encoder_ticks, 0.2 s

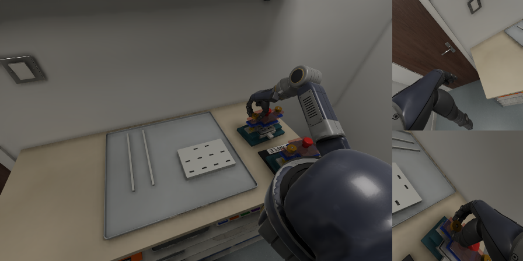R joints 86 64 -54 71 73 -81 -34, 438 -577 129, 0 0 -100, 99 10 -1, 21, tips 14 29 124, 24 65 125, 6 67 125, -10 43 56, -22 42 51. L joints 94 90 -44 97 93 -99 4, 367 451 346, 0 0 -100, -100 0 0, 96, tips 15 12 123, 21 -106 124, 4 -106 125, -13 -107 122, -28 -104 102. Torso joints 596. Base. Head -34 44. Camera 99 -46 602, 59 -41 -70, -57 -83 0
3028,2781,1433,2859,2875,1128,1656,21,14,29,124,24,65,125,6,67,125,-10,43,56,-22,42,51,3116,3066,1553,3155,3108,918,2097,96,15,12,123,21,-106,124,4,-106,125,-13,-107,122,-28,-104,102,596,0,0,2048,1657,2549

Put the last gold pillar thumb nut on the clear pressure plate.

3039,2724,1426,2997,2644,1151,2022,6,15,38,122,23,62,124,6,60,123,-10,43,56,-22,42,51,3115,3066,1552,3156,3108,919,2098,96,15,12,123,21,-106,124,4,-106,125,-13,-107,122,-28,-104,102,597,0,0,2048,1657,2548
